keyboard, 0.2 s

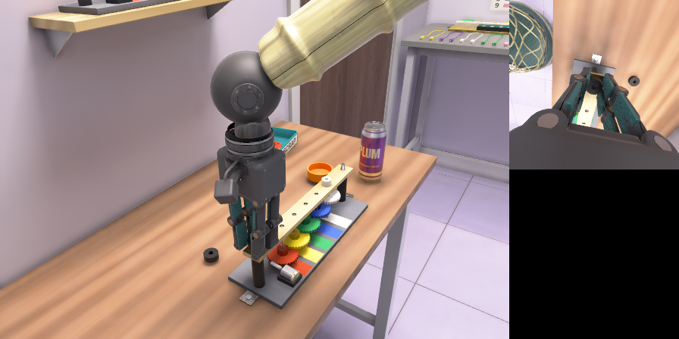R -20 378 453, -1 100 0, -75 0 66, 22. Camera 488, -3 50 87, 100 6 0

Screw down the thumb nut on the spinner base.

> z13
